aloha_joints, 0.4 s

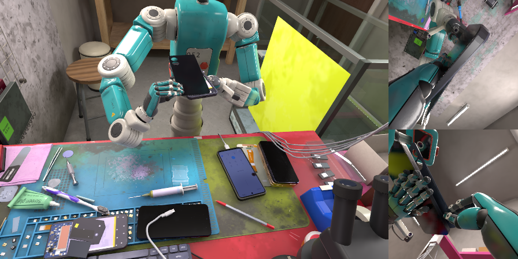R joints 73 36 -72 53 25 99 66, 384 -107 973, -13 98 14, -21 -16 96, 0, tips 11 28 82, 13 35 83, 3 33 82, -8 29 80, -18 30 72. L joints 39 15 -36 108 126 -39 110, 331 -66 1001, 0 -47 88, 0 88 47, 20, tips 34 -69 49, 18 -96 63, 3 -101 67, -11 -97 63, -26 -81 56. Torso joints 246. Camera 834 -178 1273, -71 19 -68, 16 98 10
[0.688, 0.264, -0.623, 1.878, 2.199, -0.682, 1.920, 0.31, 0.034, -0.069, 0.049, 0.018, -0.096, 0.063, 0.003, -0.101, 0.067, -0.011, -0.097, 0.063, -0.026, -0.081, 0.056, 1.269, 0.631, -1.254, 0.923, 0.436, 1.735, 1.157, 0.00, 0.011, 0.028, 0.082, 0.013, 0.035, 0.083, 0.003, 0.033, 0.082, -0.008, 0.029, 0.080, -0.018, 0.030, 0.072, 0.246]

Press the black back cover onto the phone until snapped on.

[0.689, 0.264, -0.624, 1.878, 2.199, -0.681, 1.921, 0.30, 0.034, -0.069, 0.049, 0.018, -0.096, 0.063, 0.003, -0.101, 0.067, -0.011, -0.097, 0.063, -0.026, -0.081, 0.056, 1.269, 0.635, -1.254, 0.933, 0.436, 1.729, 1.156, 0.00, 0.012, 0.048, 0.071, 0.013, 0.021, 0.077, 0.003, 0.029, 0.080, -0.008, 0.027, 0.079, -0.018, 0.030, 0.072, 0.246]
